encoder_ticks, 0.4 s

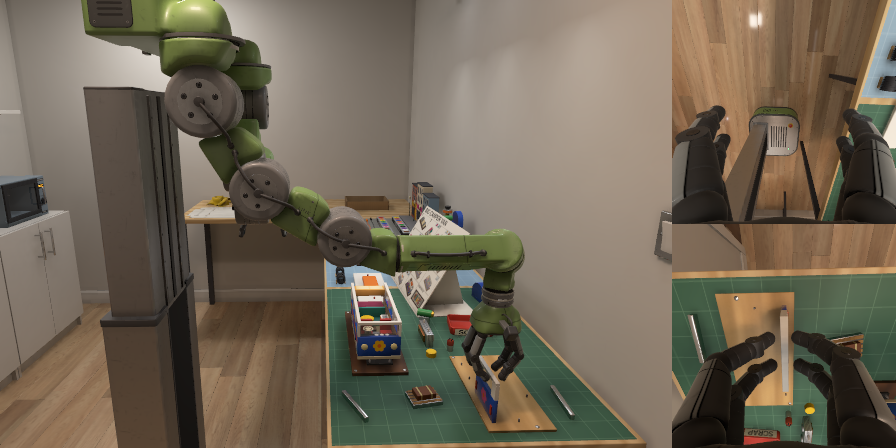R joints -3 30 16 43 145 109 -32, 618 -171 901, 0 0 -100, -100 0 0, 17, tips 18 -17 146, 18 16 147, -18 19 146, -18 -16 147. L joints 92 -22 57 81 70 -159 158, 68 549 1005, 0 -1 -100, 100 1 0, 126, tips 18 74 147, 18 -74 147, -18 -74 147, -18 74 147. Torso joints 841. Base. Camera 273 -978 1407, 3 97 -24, 100 -3 0
2017,2393,2228,2541,3702,3283,1682,17,18,-17,146,18,16,147,-18,19,146,-18,-16,147,3098,1796,2697,2974,2839,243,3844,126,18,74,147,18,-74,147,-18,-74,147,-18,74,147,841,0,0,2048

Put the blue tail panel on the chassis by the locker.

2017,2393,2228,2541,3702,3283,1682,0,18,-10,147,18,7,147,-18,12,147,-18,-7,147,3098,1796,2697,2974,2839,243,3844,126,18,74,147,18,-74,147,-18,-74,147,-18,74,147,841,0,0,2048
